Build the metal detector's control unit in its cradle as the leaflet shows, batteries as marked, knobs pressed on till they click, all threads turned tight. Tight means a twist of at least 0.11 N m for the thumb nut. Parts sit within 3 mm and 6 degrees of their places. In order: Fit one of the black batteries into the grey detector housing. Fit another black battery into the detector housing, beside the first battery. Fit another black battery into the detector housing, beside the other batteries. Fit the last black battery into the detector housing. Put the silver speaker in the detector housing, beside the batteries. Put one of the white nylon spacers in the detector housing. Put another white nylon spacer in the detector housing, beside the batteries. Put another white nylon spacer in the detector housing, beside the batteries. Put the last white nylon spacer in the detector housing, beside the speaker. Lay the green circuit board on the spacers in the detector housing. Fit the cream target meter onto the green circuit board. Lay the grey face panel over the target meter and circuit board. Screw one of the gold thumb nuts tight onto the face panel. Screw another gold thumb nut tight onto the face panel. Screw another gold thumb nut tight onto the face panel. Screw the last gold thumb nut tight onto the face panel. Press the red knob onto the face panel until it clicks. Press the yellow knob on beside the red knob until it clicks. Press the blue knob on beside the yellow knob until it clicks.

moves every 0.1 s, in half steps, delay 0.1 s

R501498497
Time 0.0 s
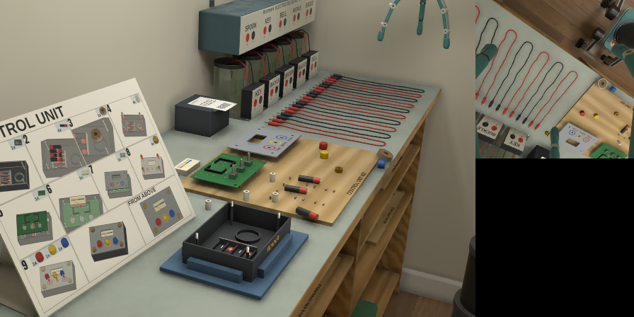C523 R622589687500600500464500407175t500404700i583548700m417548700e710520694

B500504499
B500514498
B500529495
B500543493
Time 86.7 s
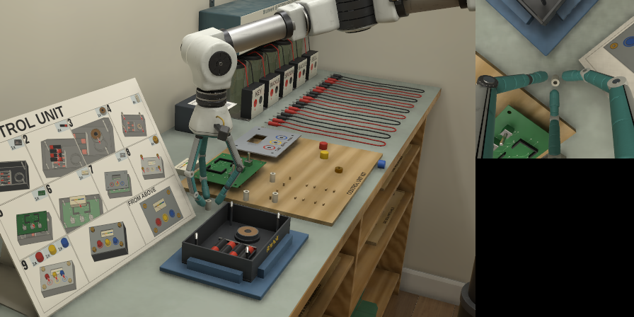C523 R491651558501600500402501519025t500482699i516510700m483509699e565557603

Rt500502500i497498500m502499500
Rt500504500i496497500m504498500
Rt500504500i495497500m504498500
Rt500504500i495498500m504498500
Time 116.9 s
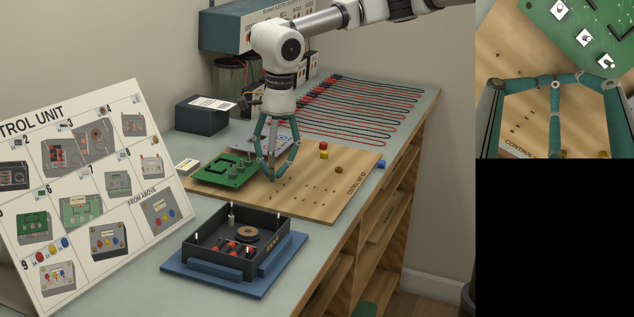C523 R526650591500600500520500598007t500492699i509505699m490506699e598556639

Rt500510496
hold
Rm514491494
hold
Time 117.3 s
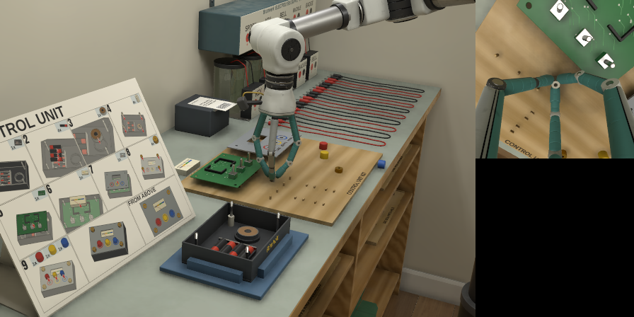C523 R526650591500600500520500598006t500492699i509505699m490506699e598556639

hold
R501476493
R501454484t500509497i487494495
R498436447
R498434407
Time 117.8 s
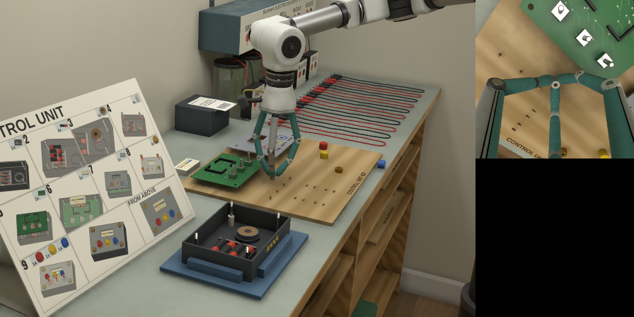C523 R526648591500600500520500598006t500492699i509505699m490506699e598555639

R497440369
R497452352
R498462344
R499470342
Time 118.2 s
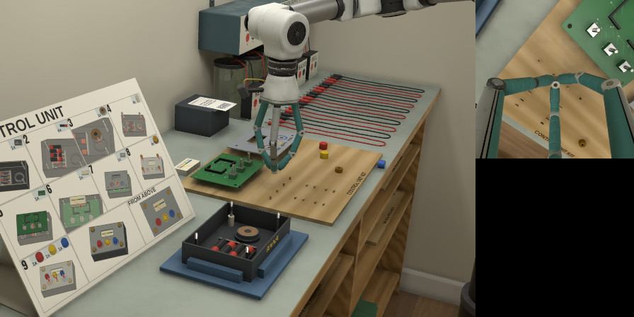C523 R525638574500600500520500598007t500492699i508505699m490506699e589553634

R499476342
R498482340
R498488340
R499494346
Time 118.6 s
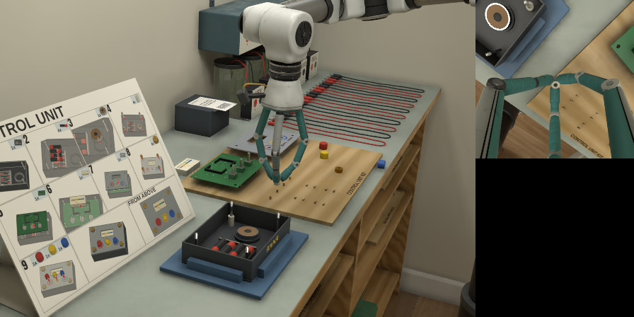C523 R525634549500600500520500598006t500492699i508505699m490506699e576554620

R500498370
R500500402
R500498442
hold
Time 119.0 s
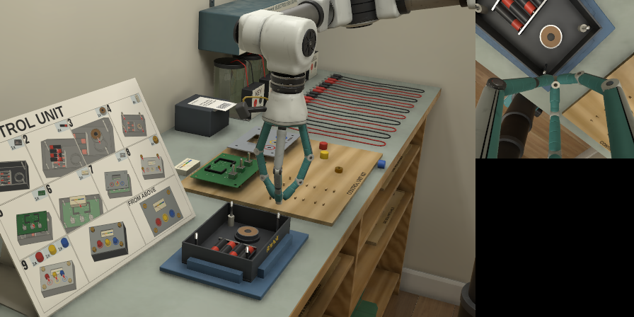C523 R524634527500600501520499598006t500492699i508505699m490506699e565555605

R502498490
hold
hold
hold
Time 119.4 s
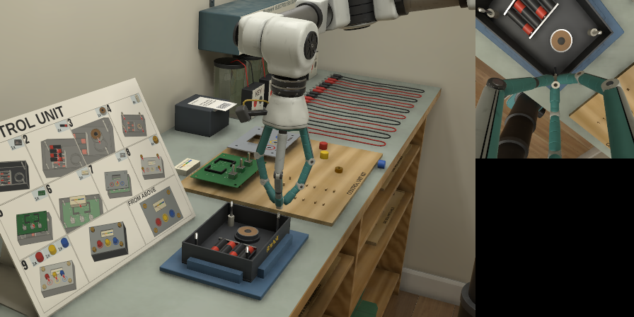C523 R524634524500600500520500598006t500492699i508505699m490506699e564556603

hold
R499502498
R499506498
R498510496t500508497i487495495m515492493
R500512496
R500514496
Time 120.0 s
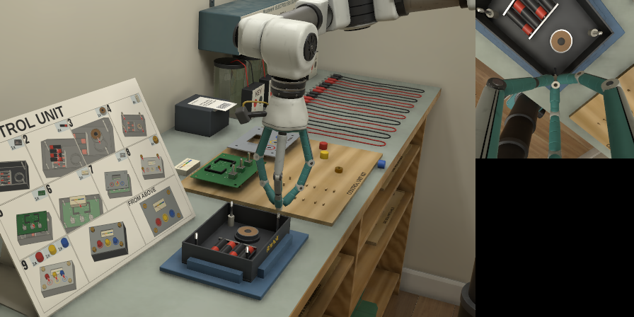C523 R524635524500600500520500598007t500492699i508506699m490506699e564556603

R501514497
R501512497
R501512497
R501512497
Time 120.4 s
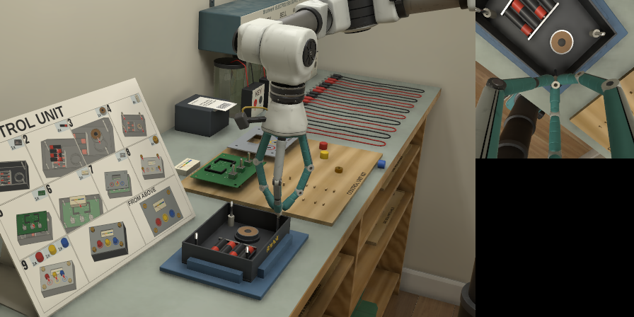C523 R524637524500600500520500598007t500492699i508506699m490506699e564557602

R501512497
R501512497
R501512497
R501512497
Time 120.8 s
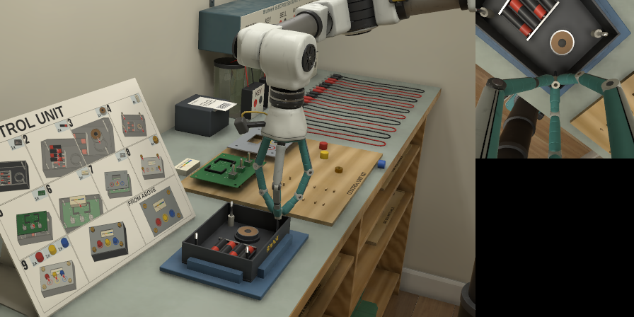C523 R524639523500600500520500598007t500492699i508506699m490506699e565559602

R501510497
R501508497
hold
hold
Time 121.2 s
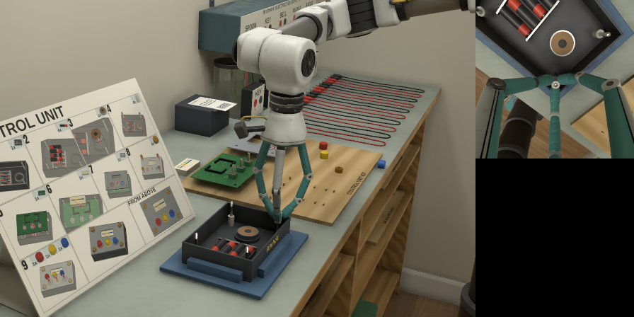C523 R524641523500600500520500598007t500492699i508506699m490506699e565559602

hold
hold
Rt500504499i494497498m508496497
Rt500499500i500500501m500500501
Ri501500500m499500500
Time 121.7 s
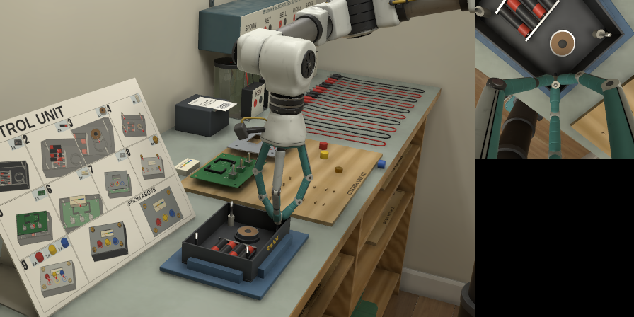C523 R524642523500600500520500598007t500492699i508506699m490506699e565559602

Rt500499500i501501500m499501500
Rt500498500i502501499m499501499
Rt500497500m498501500
Rt500497500i502501500m498501500
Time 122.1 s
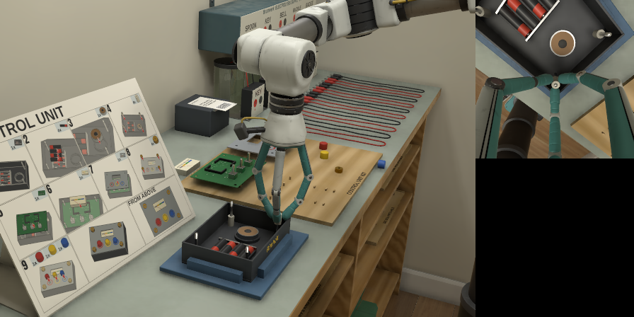C523 R524642523500600500520500598012t500489699i511507699m488507699e565560602

Rt500497500m499500500
R501496497t500497500i502500500
Ri502500500
R501484502500502500500
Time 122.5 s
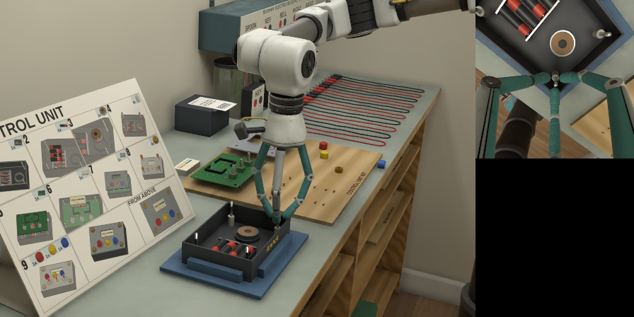C523 R524641523500600500520500598017t500485699i513508699m487508699e565559602

R501462506500506500500
R493448535500526500500t500494500i505503500m495503500
R483446578500558500500
R472458619500588500500
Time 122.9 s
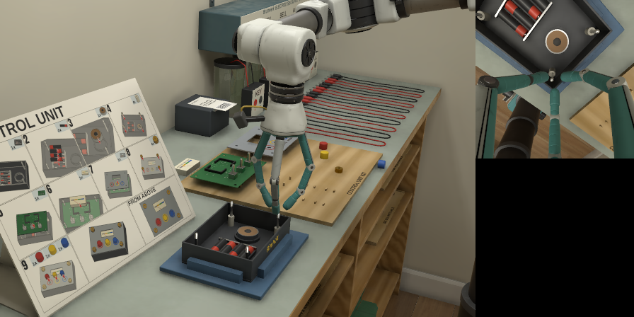C523 R523635528500600500532500595027t500480699i517510699m483510699e566556606

R470472645500606500500
R466484656500614500500
R465494658502618499500
R465502658502618499500
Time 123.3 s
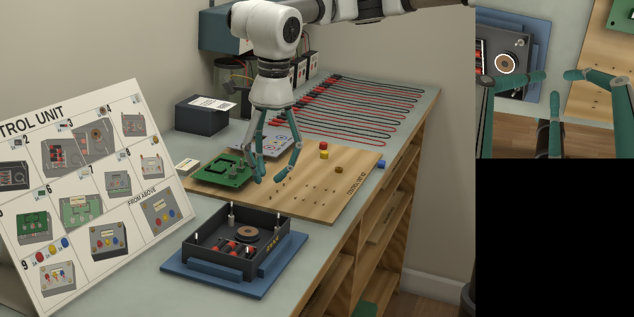C523 R517632553500600500580500560030t500479699i518511699m482511699e576555620

R465508658502620499500
R467514657500618500500
R466518656501616502500
R470520640503604501500
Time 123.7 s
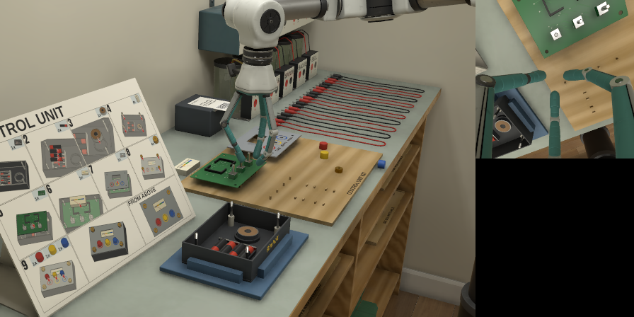C523 R512633575500600499600500506030t500479699i518511699m482511699e583556627

R476518613503584501500
R484512575502558499500
R493506539500532500500
hold
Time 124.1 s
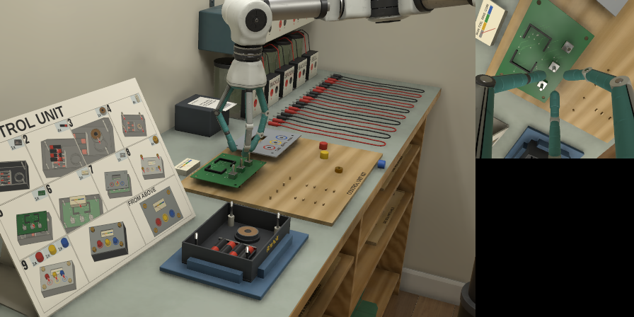C523 R508636593500600500592499461030t500479699i518511699m482511699e588557632

hold
hold
R500498496503500501500
hold
hold
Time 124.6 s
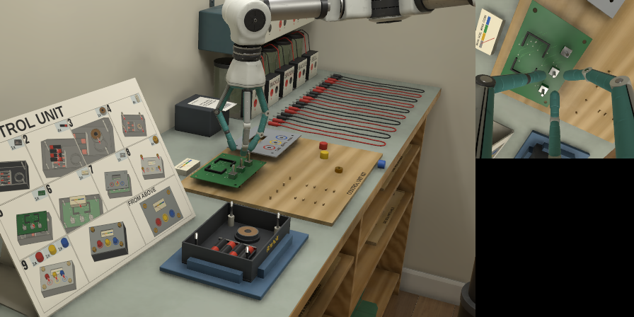C523 R508637595500600500591500458030t500479699i518511699m482511699e589557632

hold
R501522497
R502546499
R502564499
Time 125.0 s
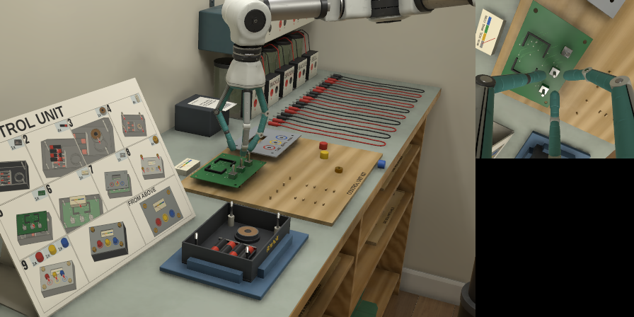C523 R508637595500600500591500458030t500479699i518511699m482511699e588557632

R502562499
R501542497
R501522497
hold
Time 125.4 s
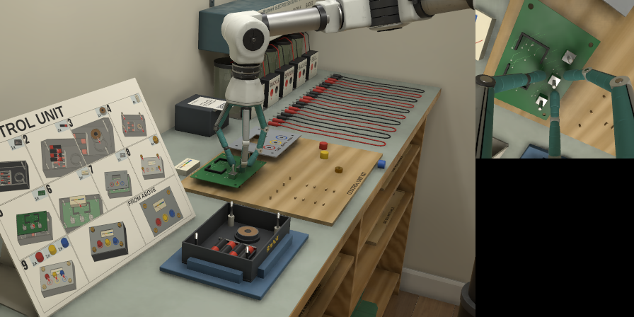C523 R508647595500600500591500458030t500479699i518511699m482511699e589561630

Rt500501500i499499500m502499500
Rt500504500i497498500m504498500
hold
Rt500504500i497498500m504498500
